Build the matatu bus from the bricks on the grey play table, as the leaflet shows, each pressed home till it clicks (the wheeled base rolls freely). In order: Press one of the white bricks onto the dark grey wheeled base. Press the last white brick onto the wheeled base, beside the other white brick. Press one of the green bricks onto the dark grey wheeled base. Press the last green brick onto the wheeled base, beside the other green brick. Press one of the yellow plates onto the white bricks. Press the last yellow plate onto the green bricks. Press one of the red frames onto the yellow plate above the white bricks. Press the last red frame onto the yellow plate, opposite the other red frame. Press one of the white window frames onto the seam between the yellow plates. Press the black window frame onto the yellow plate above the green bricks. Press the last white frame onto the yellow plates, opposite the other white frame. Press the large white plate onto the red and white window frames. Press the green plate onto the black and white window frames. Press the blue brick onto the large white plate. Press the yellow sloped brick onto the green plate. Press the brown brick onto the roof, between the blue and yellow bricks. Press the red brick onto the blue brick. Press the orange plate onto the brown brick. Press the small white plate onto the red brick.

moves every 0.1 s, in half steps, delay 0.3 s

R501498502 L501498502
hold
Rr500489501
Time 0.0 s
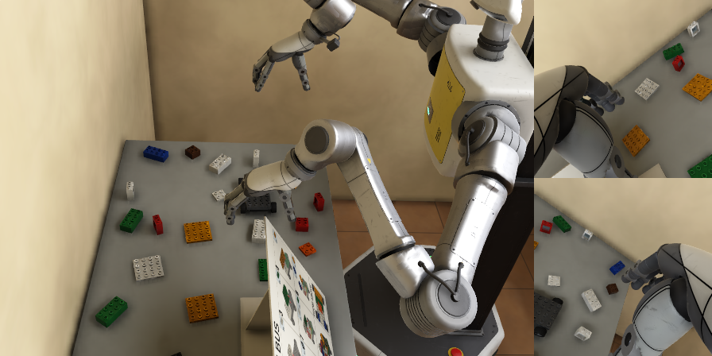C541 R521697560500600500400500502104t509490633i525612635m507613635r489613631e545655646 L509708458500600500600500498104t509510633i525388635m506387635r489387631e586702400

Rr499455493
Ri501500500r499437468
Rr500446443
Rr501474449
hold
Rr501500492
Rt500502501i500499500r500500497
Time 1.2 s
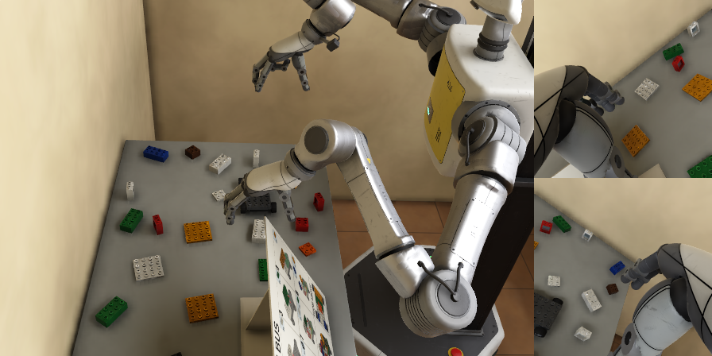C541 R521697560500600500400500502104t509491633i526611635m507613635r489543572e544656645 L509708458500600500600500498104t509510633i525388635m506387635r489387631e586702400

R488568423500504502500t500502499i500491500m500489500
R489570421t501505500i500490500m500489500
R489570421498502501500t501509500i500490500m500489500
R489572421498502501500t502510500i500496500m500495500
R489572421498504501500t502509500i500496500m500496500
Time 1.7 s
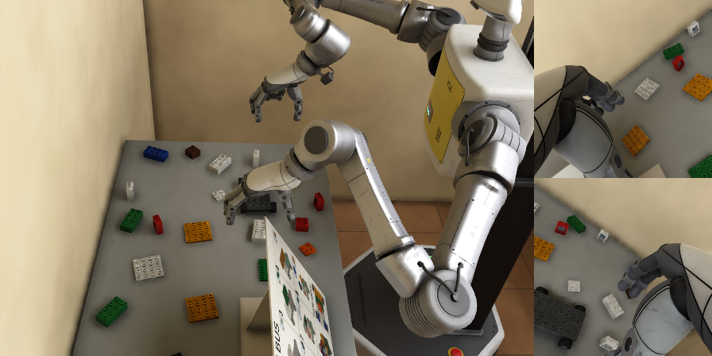C541 R518712543500600501400500504077t511502634i526595635m506595635r489543571e536663629 L509708458500600500600500498104t509510633i525388635m506387635r489387631e586702400

R489570419t500503500i500497500m500497500e490552417
R489570419500502502500t500515498i499489499m500490498r500501498e496552419
R487570420500502502500t500501500i500499500m501500500r500501500e502550416
R487570420498504501500t500503500i500501500m500501500e508552418
R491570430t499496500i500505500m500505501r500500501
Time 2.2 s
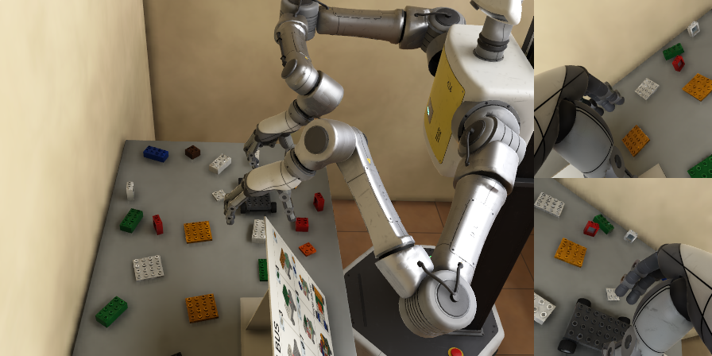C541 R514732521500600500400500507055t513514634i526585636m506585635r489543571e532675606 L509708458500600500600500498104t509510633i525388635m506387635r489387631e586702400

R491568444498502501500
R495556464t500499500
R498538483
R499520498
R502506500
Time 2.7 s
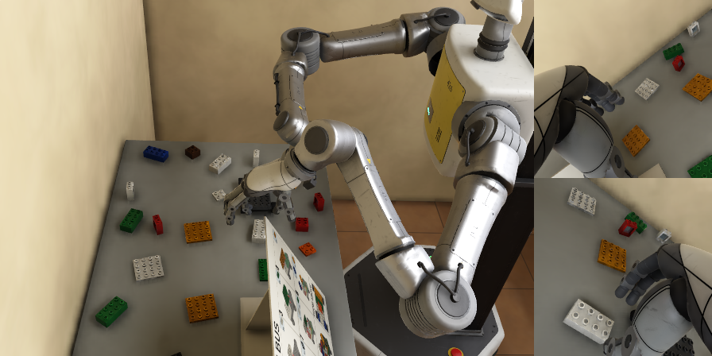C541 R511751501501600501400501509051t513517634i525584635m507584635r489544571e534687585 L509708458500600500600500498104t509510633i525388635m506387635r489387631e586702400

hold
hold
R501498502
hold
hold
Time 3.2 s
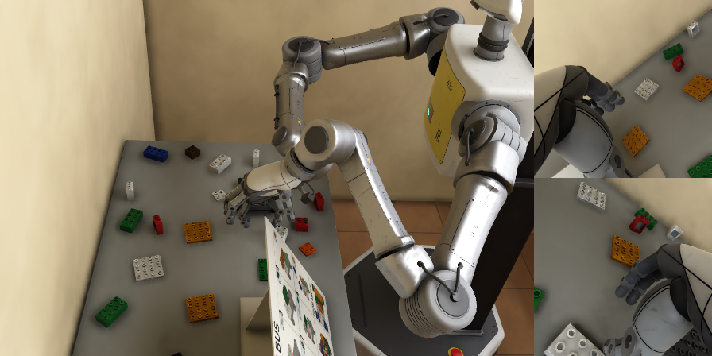C541 R510757498500600500400500509051t513517634i525584635m507584635r489544571e535690582 L509708458500600500600500498104t509510633i525388635m506387635r489387631e586702400

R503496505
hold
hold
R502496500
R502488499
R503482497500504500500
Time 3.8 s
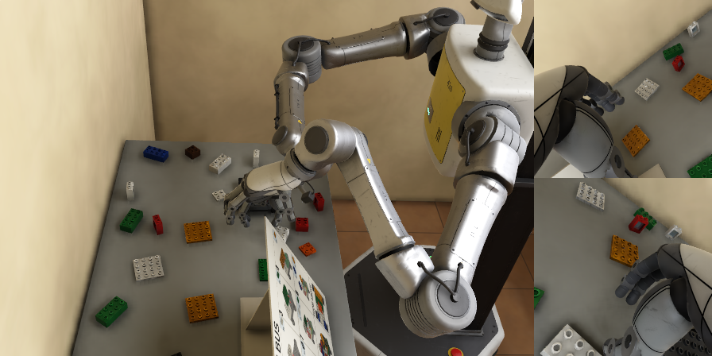C541 R510757499500600500400500509051t513517634i525584635m507584635r489544571e535690583 L509708458500600500600500498104t509510633i525388635m506387635r489387631e586702400

R514480487500510500500
R528484478500516500500
R547498479500522500500e512492451
R556512483502524500500e515494448
R546516491502518500500e512496460
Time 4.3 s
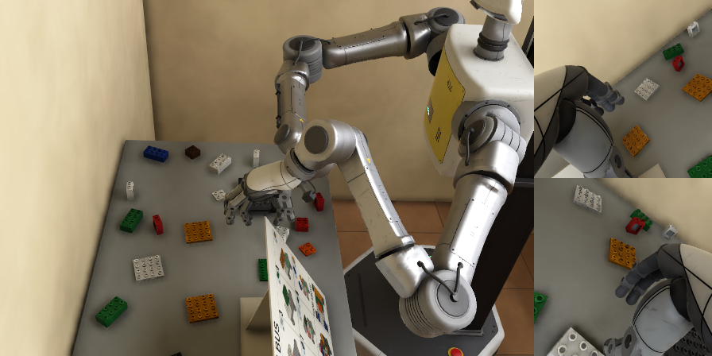C541 R511754497500600500401500513051t513517634i525584635m507585635r489544571e535689580 L509708458500600500600500498104t509510633i525388635m506387635r489387631e586702400

R529514499500510500500e508500477
R514506503e502498490
hold
hold
hold
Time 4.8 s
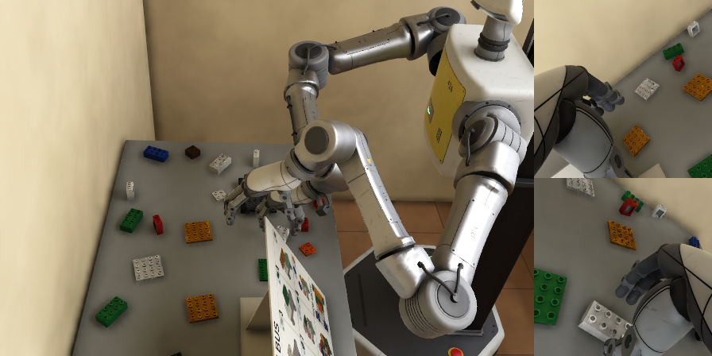C541 R522756493500600500404500529051t513517634i525584635m507585635r489544571e538687570 L509708458500600500600500498104t509510633i525388635m506387635r489387631e586702401

hold
hold
R502512500t501504500i500497500m500497500
R502524499t501505500i500495500m500495500
R502524500t501505500m500495500
R501516502t501504500i500496500m500495500
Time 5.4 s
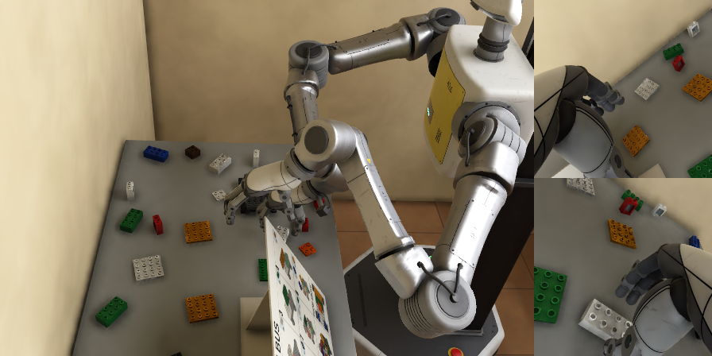C541 R522757493500600500404500529051t513517634i525584635m507585635r489544571e538687570 L509708458500600500600500498104t509510633i525388635m506387635r489387631e585702401

R501510502t501504500i500496500m500495500
Ri500496500m500495500
Rt501503500i500496500m500495500
Rt501503500i500496500m500495500
Rt501503500i500496500m500495500
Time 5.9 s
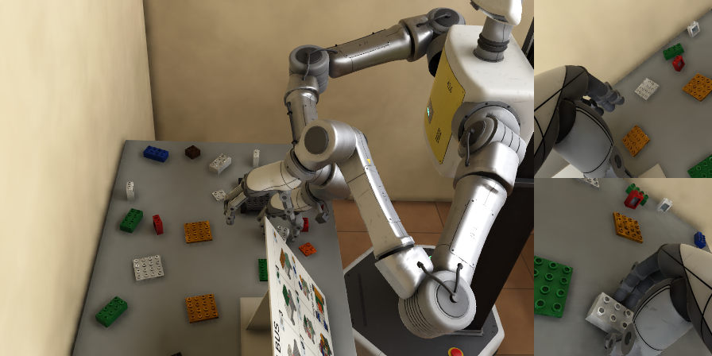C541 R522762493500600500404500529038t514523634i525578635m507577635r489544571e538690569 L509708458500600500600500498104t509510633i525388635m506387635r489387631e585702401

Rt501504500i500496500m500495500
Rt500499500i500496500m500500499
Rt500501500i501500500m500499499
Rt501515496i500495498m500493497r500500499
Rt503529491i499489496m500486495r500500497
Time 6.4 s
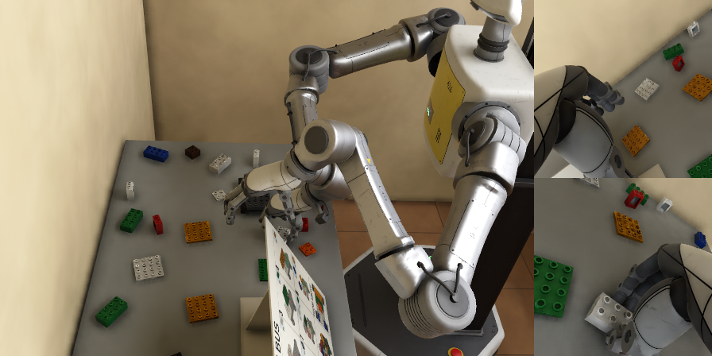C541 R522762493500600500404500529029t515526634i525572635m507571636r489544571e538690569 L509708458500600500600500498104t509510633i525388635m506387635r489387631e585702401

Rt504537486i498483495m499482493
Rt504535487r500500497
Rt504535487m499482492r500500497
R502488500t504535487i497484494r500500497
R501474502t504535486r500501497
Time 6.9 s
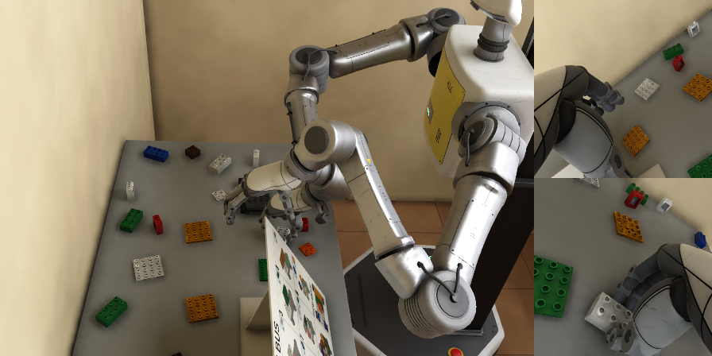C541 R522762493500600500404500529026t515528634i526571635m507570635r489544569e538690569 L509708458500600500600500498104t509510633i525388635m506387635r489387631e585702401

R499458514500498500500t504535486r500501497
R495448528500494500500t504535486r500501497
R491454551500486500500t504535487r500501497e479472561
R484466574500480500500t504534487e475476591
R479480594500478500500t504534487r500501498e479484608
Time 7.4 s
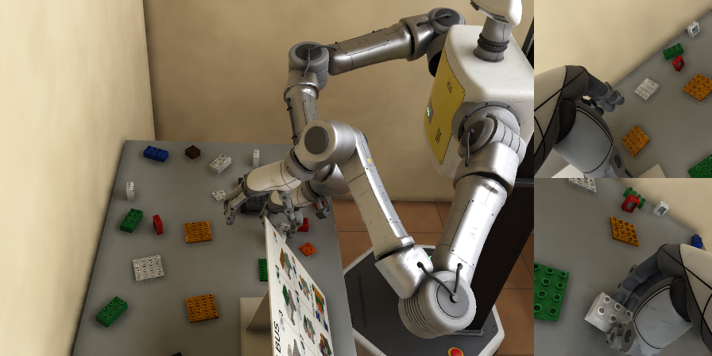C541 R522757494500600500404500529025t515529634i525571635m507570635r489545564e537687571 L509708458500600500600500498104t509510633i525388635m506387635r489387631e585702401

R477492601502476499500t504535487i498484495
R478500604502474499500t504535487
R477498601500476500500t504535487
R478500596500478500500t504535487m498482492
R481502586502480499500t504535487
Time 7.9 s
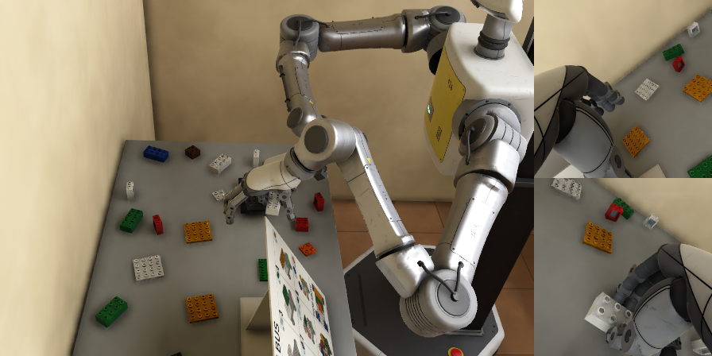C541 R517750514500600501401500511025t515529634i525570635m507570635r489546560e532680596 L509708458500600500600500498104t509510633i525388635m506387635r489387631e586702401

R487504561502484499500t504534487
R493506535500490500500t504534487
R498504516t504534487
Rt504534487
Rt504534487
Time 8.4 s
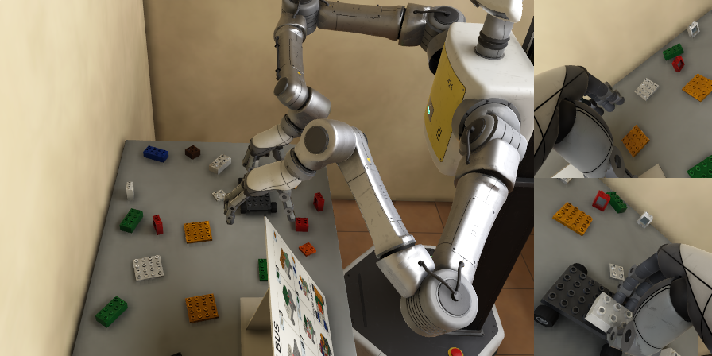C541 R512751537500600501400500492025t515529634i525571635m506570635r489546560e534676623 L509708458500600500600500498104t509510633i525388635m506387635r489387631e586702400

Rt504534487
Rt503534487
Rt503534487
Rt503534487
R502498500t503534487
Rt503534487
Rt503534487
Rt503534487
Rt503534487
Rt503534487
R500500502500498500500t503534487
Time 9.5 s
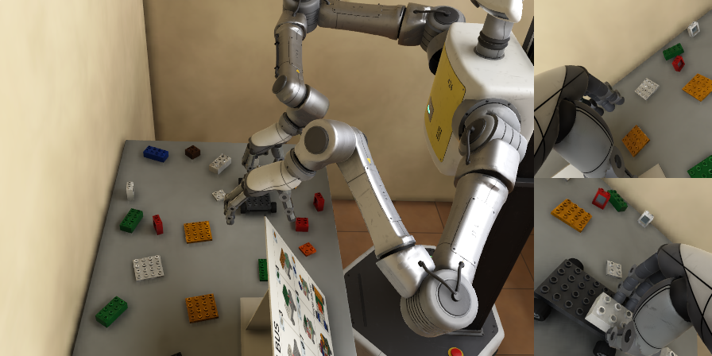C541 R511751539500600501401500489026t515529634i525571635m506570635r489546560e534676625 L509708458500600500600500498104t509510633i525388635m506387635r489387631e586702400

R500502502498496500500t503534487
R501506502t503534487
R502506500t503534487
R502506500t503534487
Rt503534487
R503500503t502534487
R503500503t502534487
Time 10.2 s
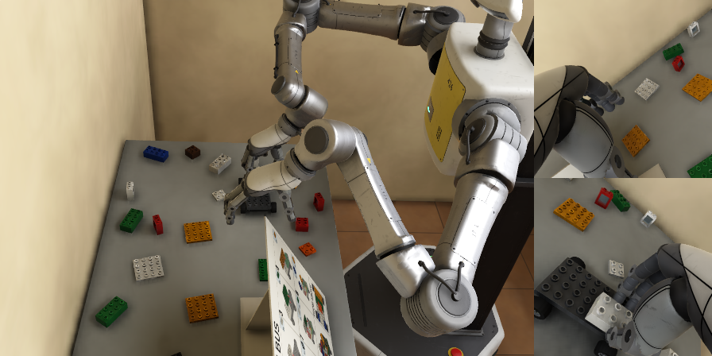C541 R511753539500600500401500488026t515529634i525571635m506570635r489546560e535677626 L509708458500600500600500498104t509510633i525388635m506387635r489387631e586702400

R500500502t502534487
Rt502534487
R502500500t502534487m500482492
R502502500t502534487
R501506502t502534487
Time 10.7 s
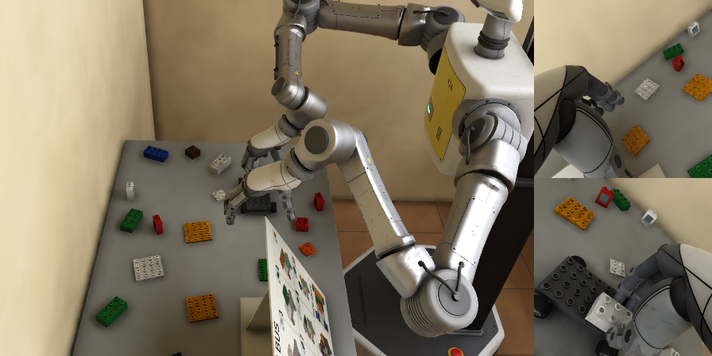C541 R511754539500600500401500488026t515529634i525571635m506570635r489546560e535677626 L509708458500600500600500498104t509510633i525388635m506387635r489387631e586702400

R503512503t502534487
R503516503t502534487
R501518502t502534487
Rt504535487
R503514505t504535487m500483493
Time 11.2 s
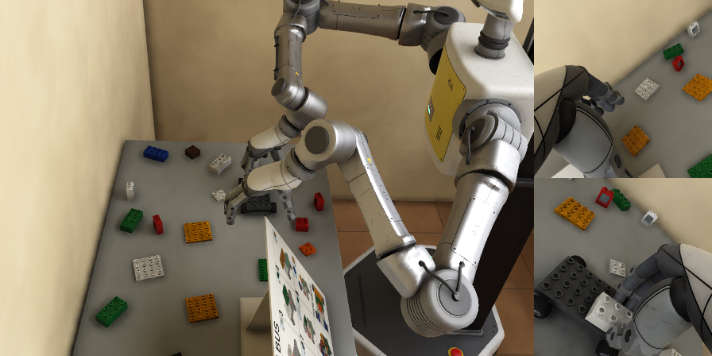C541 R511754539500600500401500488025t515529634i525571635m506570635r489546560e535677626 L509708458500600500600500498104t509510633i525388635m506387635r489387631e586702400

R503506505t504535486
R501504502t504535486
R501504502t504535487
Rt504535487
Rt504535487
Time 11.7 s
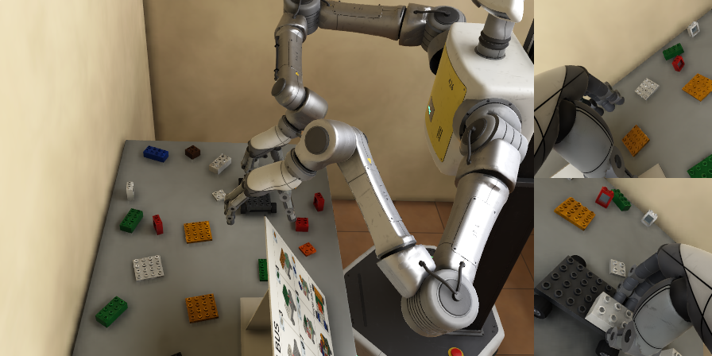C541 R511754539500600500401500488025t515529634i525571635m507570635r489546560e535677626 L509708458500600500600500498104t509510633i525388635m506387635r489387631e586702400

Rt504535487
R501502502t504535487
R502500500t504535487
R502498500t504535487
Rt504535486
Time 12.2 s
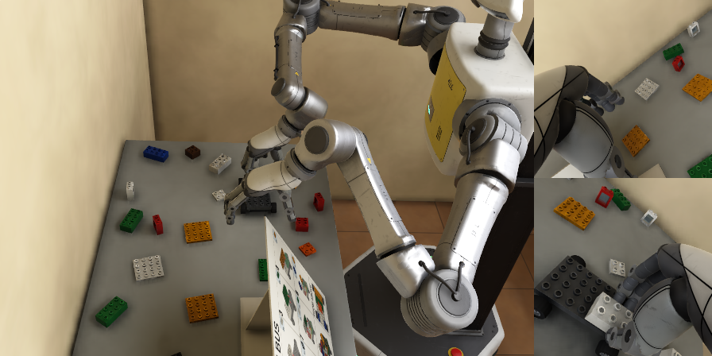C541 R511754539500600500401500488025t515529634i526571635m507570635r489546560e535677626 L509708458500600500600500498104t509510633i525388635m506387635r489387631e586702400

Rt504535486
Rt504535486m498482492
Rt504535486
Rt502518495i499492498m499491497
Rt500499500i500499500m501500500
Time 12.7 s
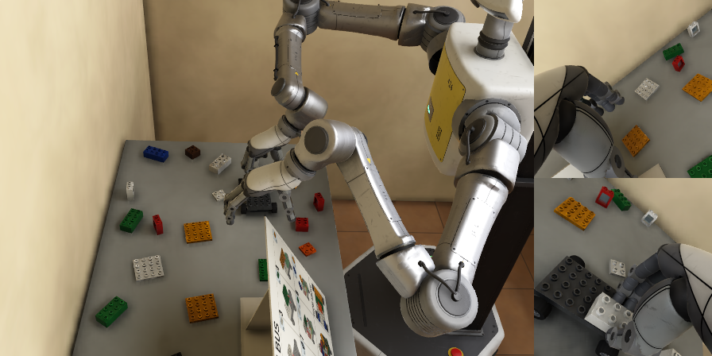C541 R511754539500600500401500488025t515529634i526571635m507570635r489546560e535677626 L509708458500600500600500498104t509510633i525388635m506387635r489387631e586702400

Ri500501500
Rm501501500
Rt500501500i500501500
Rt500500499i500501500m500501500
Rt499496500i500505500m500505500r500500501
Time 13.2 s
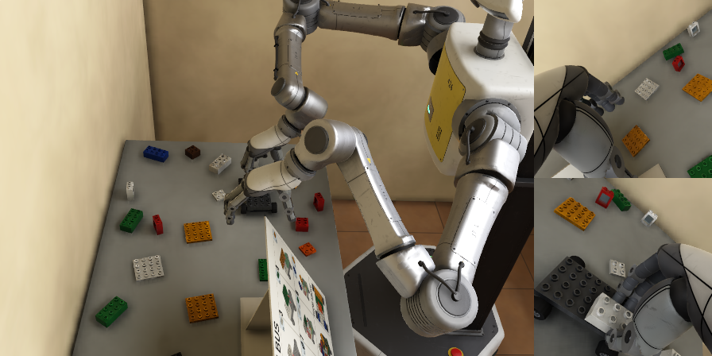C541 R511754539500600500401500488028t515527634i526571635m507571635r489546560e535677626 L509708458500600500600500498104t509510633i525388635m506387635r489387631e586702400

Ri500506500m500507500r500498505
Rm500505500r500499506
Rt500500501i500501500r500499506
R501492502t500501500r500499506
R501480502
R508472502500500498500r500499503
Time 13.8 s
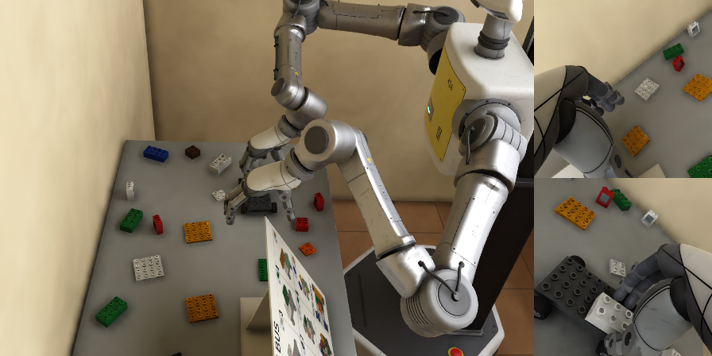C541 R511754539500600500401500488040t514522634i526578635m507578635r489545565e535677626 L509708458500600500600500498104t509510633i525388635m506387635r489387631e586702400

R516474502502500492500
R524480504501500486500r500500501
R530488505500500484500
R524502504501500486500
R512518503
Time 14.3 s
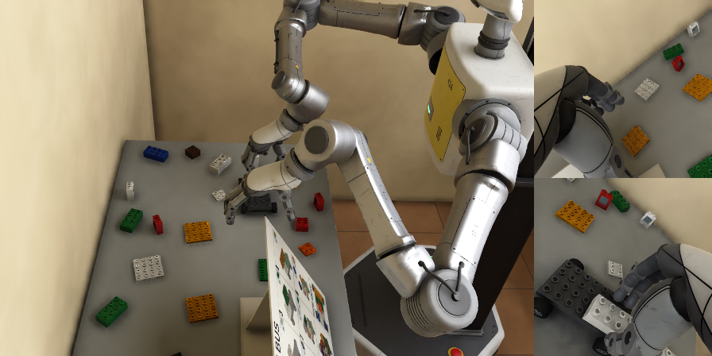C541 R513749539504600501401504488038t514524634i526578635m507578635r489544571e535674626 L509708458500600500600500498104t509510633i525388635m506387635r489387631e586702400

R504526501
R503532503
R503534505i500504501m500503502
hold
R505508505i501507502m500506504
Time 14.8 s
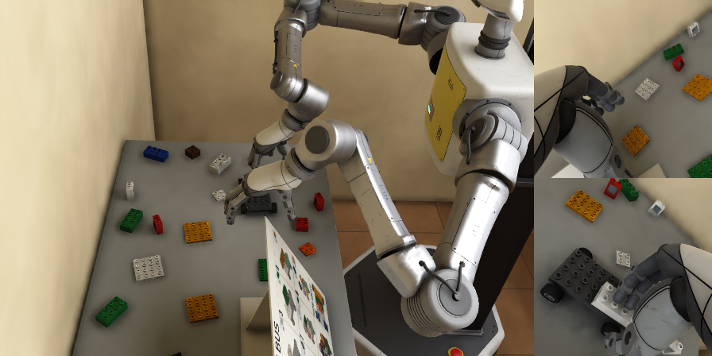C541 R517750539511599502401511488035t514524634i525574634m507575634r489544571e535675627 L509708458500600500600500498104t509510633i525388635m506387635r489387631e586702400

R505478505i501508502m500507504
R501464502499500496500i501508502
R502472500i500502500
Ri500498499m500498499
hold
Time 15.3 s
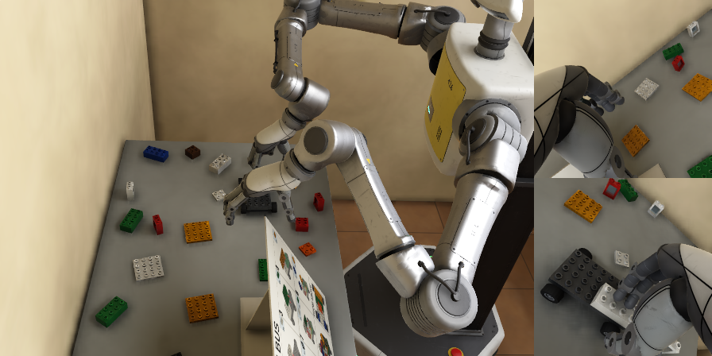C541 R517748540511599502401511488040t514524634i526579636m507579636r489544571e535674627 L508708458500600500600500498104t509510633i525388635m506387635r489387631e586702401

R501498502i500498500
L501492502500502500500
L503482503500506500500
L504466501500514500500
L502446500500522502500
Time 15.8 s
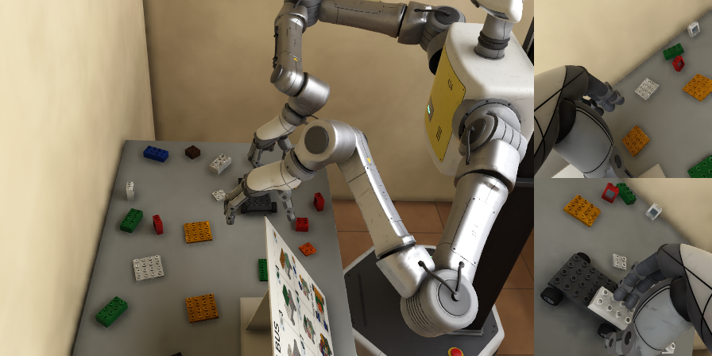C541 R517746540512599501401512488039t514524634i526578635m507578636r489544571e535672627 L509708458500600500600500498104t509510633i525388635m506387635r489387631e586702400

L501434502500526502500
L501428502500528500500
L501428502500528500500
L502430500500526500500
L504440501500522500500
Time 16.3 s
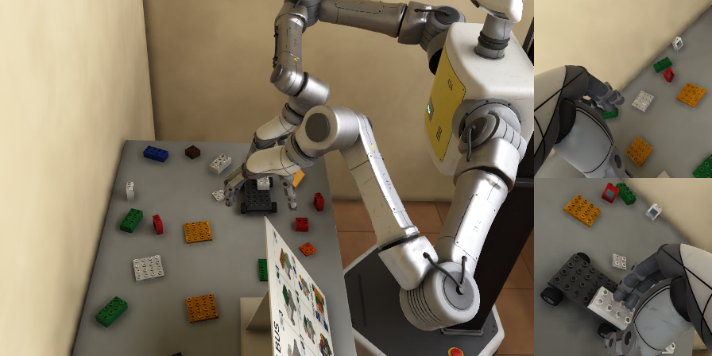C541 R517746540512599501401512488038t514524634i526578636m507578636r489544571e535672627 L509696458500600500598500480104t509510633i525388635m506387635r489387631e585696400

L503458503500516500500
L503476503500510500500
L502488500
hold
hold
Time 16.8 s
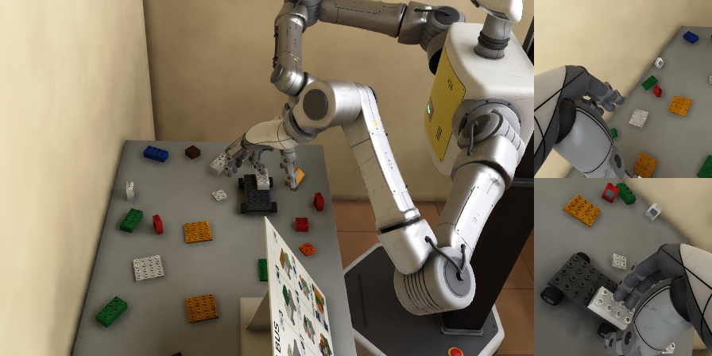C541 R517746540512599501401512488038t514524634i526578636m507578636r489544571e535672627 L509682458500600500592500461104t509510633i525388635m506387635r489387631e581687400

hold
hold
hold
L503498505
hold
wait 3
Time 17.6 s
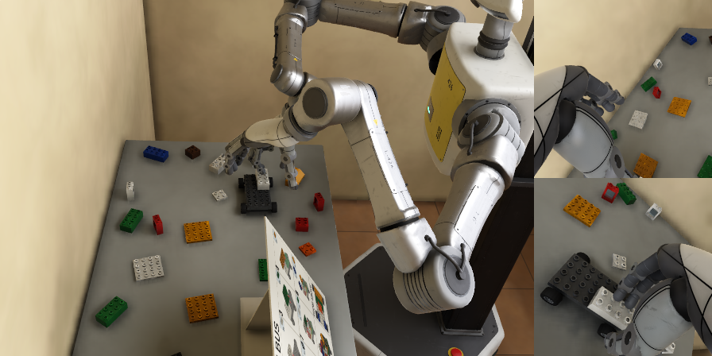C541 R517746540512599501401512488038t514524634i526578636m507578636r489544571e535672627 L509680458500600500592500460104t509510633i525388635m506387635r489387631e580686400

Lr500509501
Lr499540495
Li501500500r500566467
Lr500557446
Lr502528451
Lr501506473
Lr501500490
Lr500500495
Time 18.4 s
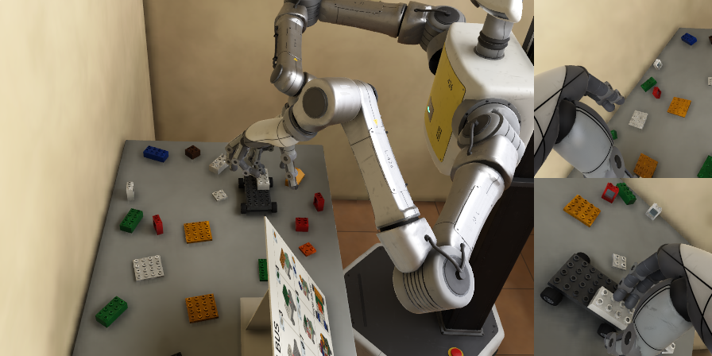C541 R517746540512599501401512488038t514524634i526578636m507578636r489544571e535672627 L509680458500600500592500460104t509510633i526388635m506387635r488452601e580686400

R502496509 L501500511500504500500t501495501i500504501m500503500r500499497
R503488521 L498502524500508500500t501491501i500508501m500507500
R501478544500500502500 L491508545500516500500t502489500i500510500m500510500
R502466566499500504500 L485514568500526502500t501496500i500509500m500510500e448524536
R504458583499500506500 L481518586500532502500t500497500i500502500m500505500
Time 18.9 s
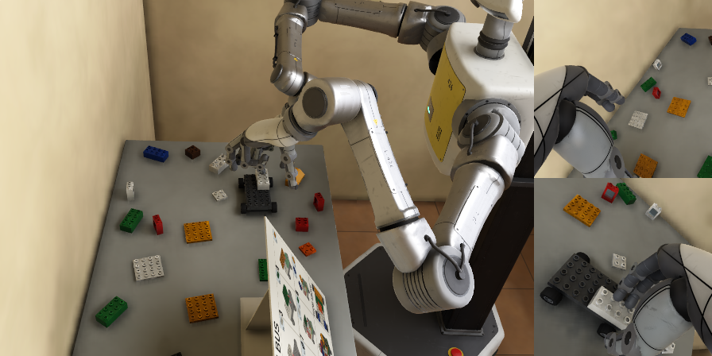C541 R517746540512599502401512488038t514524634i526578636m507578636r489544571e535672628 L509681459500600500591500459104t509509633i526389635m506388635r489457572e580686401

R504454592499500506500 L478520596500536500500i500499500m501500500
R503452594501500504500 L480522598500538500500t500491500i500502500m500502500r500500499
R504452592501500504500 L478522596502538500500t500500499i500499500m500502500
R506452592501500504500 L479526594502536500500t500501500m500501500
R506454592501500504500 L480534590502536500500t500503500i500501500m500501500
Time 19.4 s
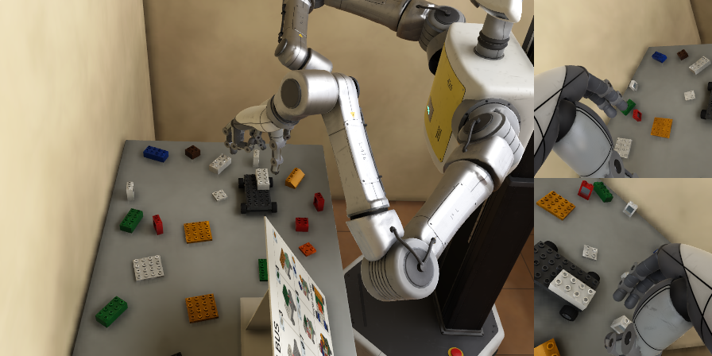C541 R517737558508600500401507488038t514524634i526578636m507578636r489544571e543665646 L504685477500600499578500438084t510499634i526398636m507399635r489456572e567691410

R504454590499500506500 L481546586501536502500r500500501
R503456585 L482554580501536502500t500499500
R504464573499500504500 L484562574500538500500
R502474550 L482566572500538500500
R501484527 L482566572501536502500
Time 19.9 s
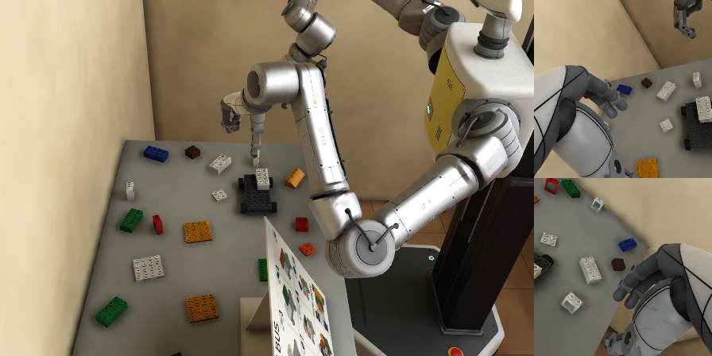C541 R518724583502600500401502487038t514524634i526578636m507578636r489544571e562656670 L497694502500600500552500415082t511498634i526400636m507401635r489456571e553697426

L482566572501536502500
L482564572500536500500
L484562572500536500500
R502498500 L484564572501536502500
L484564572501536502500
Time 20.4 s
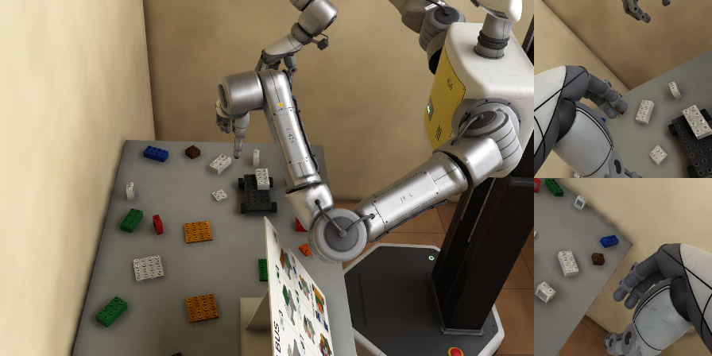C541 R518718595501600500401500487038t514524634i526578636m507578636r489544571e575653679 L492713523500600500519500402080t511497634i526401636m507401635r489456572e545705441

L484564572501536502500
L484564572501536502500
L483564570500536502500
L483564570500538502500
L486568563501536502500
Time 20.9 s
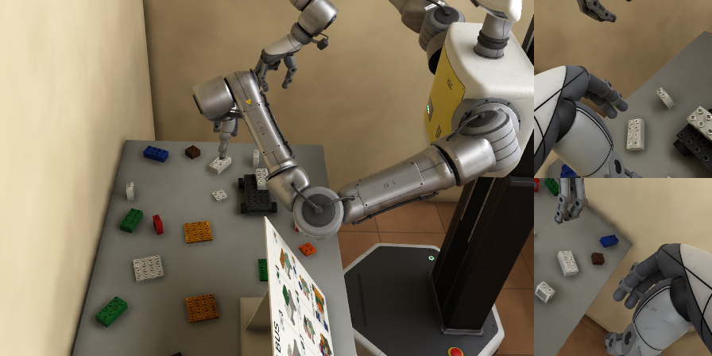C541 R518718595501600500401501487038t514524634i526578636m507578636r489544571e575653679 L487731543500600500484500401080t511497634i526401636m507401635r489456572e538709461

L490570547501532502500
L492560531500524502500
L496542516500514502500
L501524504500506502500
hold
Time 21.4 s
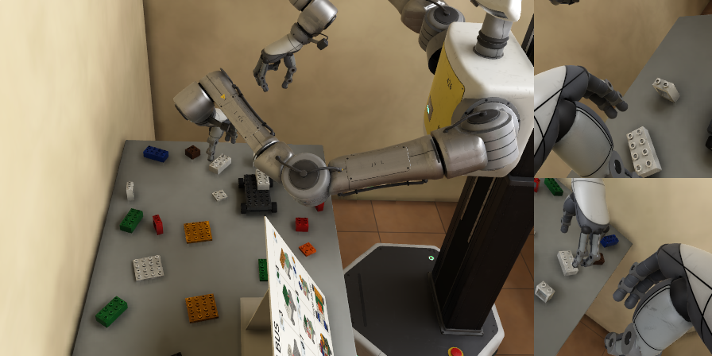C541 R518718595501600500401501487038t514524634i526578636m507578636r489544571e575653679 L482750561500600500452500412080t511497634i526401636m507401635r489456572e535708486

hold
L502498499502500500500
L502498499
L502498499500500500500
hold
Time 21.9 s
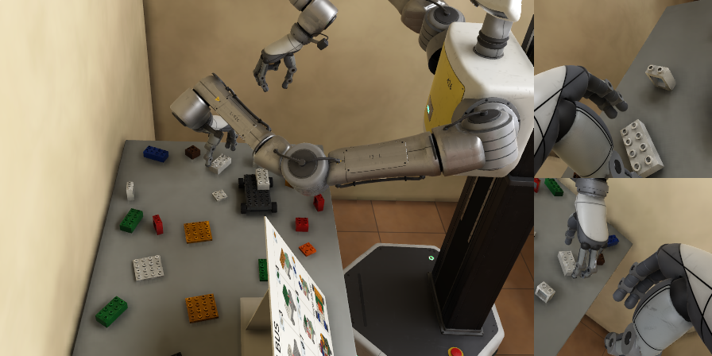C541 R518718595501600500401501487038t514524634i526578636m507578636r489544571e574653679 L482756563500600500446500416080t511497634i526401636m507401635r489456572e535708492

hold
hold
L503496497
R501498494 L503496495
L504498493
L503498495
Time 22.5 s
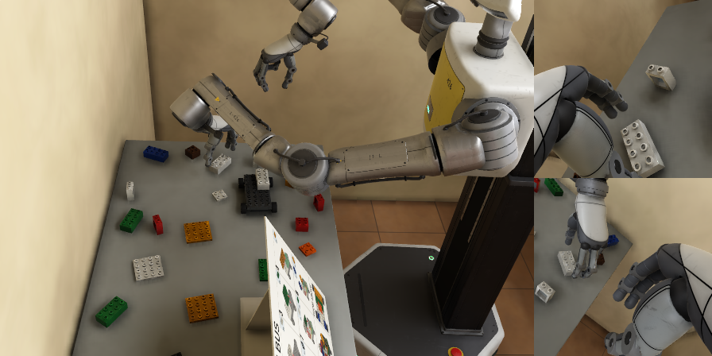C541 R518718595501600500401501487038t514524634i526578636m507578636r489544571e575653679 L482757563500600500446500416080t511497634i526401636m507401635r489456572e535708493

hold
hold
L502512499t500498500i500501500m500503500
L501524496t501496500i500503500m500505500
L501524496t501496500m500505500
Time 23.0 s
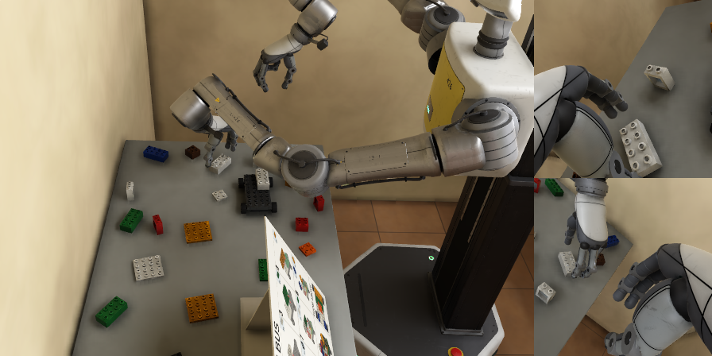C541 R518718595501600500401501487038t514524634i526578636m507578636r489544571e574653678 L482756562500600500446500416080t511497634i526401636m507401635r489456572e535708492

L502518499t501496500i500503500m500505500
L504510499t501496500i500503500m500505500
Lt501496500i500503500m500505500
Lt501496500i500503500m500505500
L502498499t501496500i500504500m500505500
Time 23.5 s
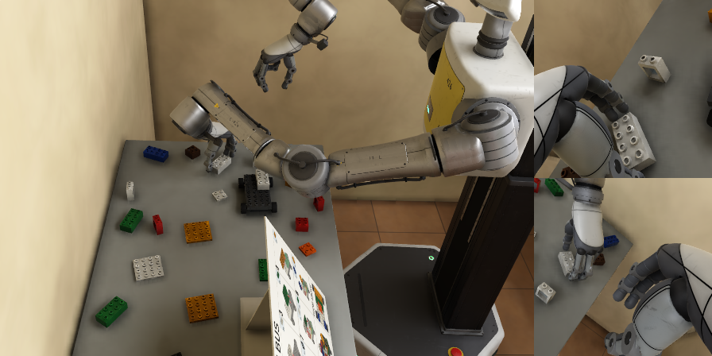C541 R518718595501600500401501487038t514524634i526578636m507578636r489544571e574653678 L481762562500600500446500416071t511493634i526404636m507407635r489456572e536710493

Lt501495500m500505500
Lt500501500i500504500m500499500
Li500504500m500499500
Li500504500
Li500504500
Lt500499500i500500499
Lt501485499i499506499m500507498r500500498
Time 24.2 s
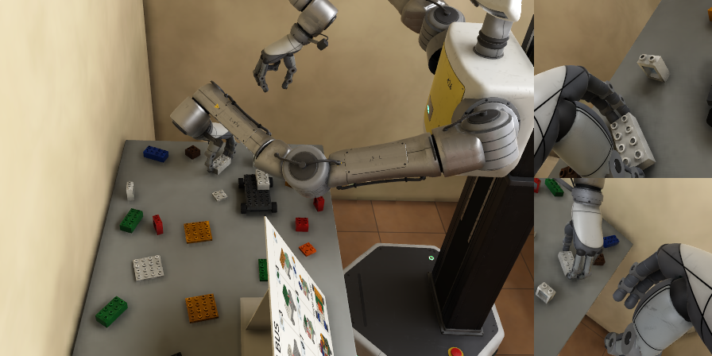C541 R518718595501600500401501487038t514524634i526578636m507578636r489544571e574653678 L481762562500600500446500416063t512490634i526411636m507411636r489456572e536710493

Lt502470496i499512498m500514497r500500497
Lt502474497m500512498r500500498
Lt500493500i500504500m500503500r500500501
Lt499504500i500499500m500498500r500500502
Lr500500502
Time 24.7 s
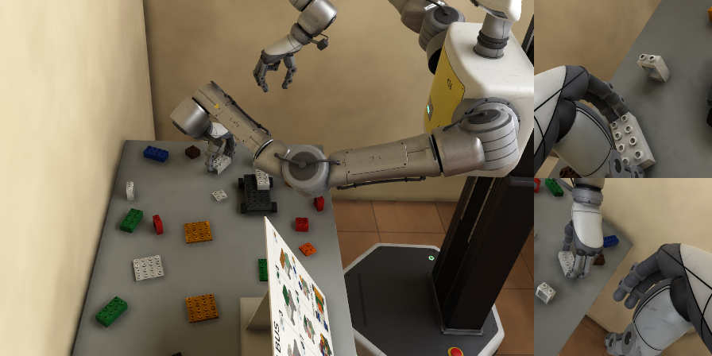C541 R518718595501600500401501487038t514523634i526578636m507578636r489544571e574653678 L481762562500600500446500416059t512488634i525413635m507413635r489456570e536710493

Lt499503500i500498500m500498500
Lt500502500m500498500
Lt499504500i500496500m500496500
Lt499506500i500491500m500492500
Lt499506500i500491500m500491500
